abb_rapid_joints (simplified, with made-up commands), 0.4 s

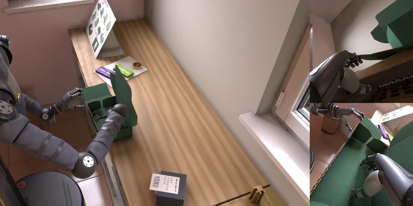R joints 49 28 -67 87 79 -60 -44, 493 -26 836, 1 1 -100, 2 100 1, 70, tips 15 3 124, 22 88 125, 4 88 125, -12 90 122, -27 92 108. L joints -22 28 -32 88 -127 -66 154, 396 246 805, 96 2 -29, -29 -15 -95, 69, tips 15 -5 124, 21 -89 125, 4 -89 125, -12 -90 121, -27 -91 109. Torso joints 736. Base. Camera 281 -1020 1945, 29 67 -69, 93 -37 4
T_ROB_R: MoveAbsJ [48.9,28.2,-66.6,87.0,79.3,-59.9,-44.2], v10, fine, tool0;
T_ROB_R: g_MoveTo 69.7;
T_ROB_R: Set_thumb [14.9,3.3,123.8];
T_ROB_R: Set_index [21.5,88.4,125.1];
T_ROB_R: Set_middle [4.5,87.5,124.6];
T_ROB_R: Set_ring [-12.2,89.7,121.9];
T_ROB_R: Set_little [-27.4,91.6,108.4];
T_ROB_L: MoveAbsJ [-21.7,27.9,-31.8,87.7,-126.7,-66.3,153.6], v10, fine, tool0;
T_ROB_L: g_MoveTo 69.2;
T_ROB_L: Set_thumb [15.3,-4.6,124.3];
T_ROB_L: Set_index [20.5,-88.7,125.3];
T_ROB_L: Set_middle [3.7,-88.9,125.3];
T_ROB_L: Set_ring [-12.3,-89.7,121.2];
T_ROB_L: Set_little [-27.3,-91.1,108.6];
Set_torso [736.5];
Set_base [0.0,0.0,0.0];

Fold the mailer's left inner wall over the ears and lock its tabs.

T_ROB_R: MoveAbsJ [48.2,27.7,-67.2,85.1,79.1,-59.6,-45.3], v30, fine, tool0;
T_ROB_R: g_MoveTo 68.4;
T_ROB_R: Set_thumb [14.9,5.8,124.9];
T_ROB_R: Set_index [20.4,88.5,125.4];
T_ROB_R: Set_middle [4.3,88.6,125.0];
T_ROB_R: Set_ring [-12.1,89.8,122.0];
T_ROB_L: MoveAbsJ [-30.6,29.2,-25.7,113.5,-106.4,-45.5,142.1], v300, fine, tool0;
T_ROB_L: g_MoveTo 69.6;
T_ROB_L: Set_index [21.5,-89.4,125.3];
T_ROB_L: Set_middle [3.7,-89.2,125.3];
T_ROB_L: Set_little [-27.4,-91.7,108.3];
Set_base [0.1,0.0,0.0];
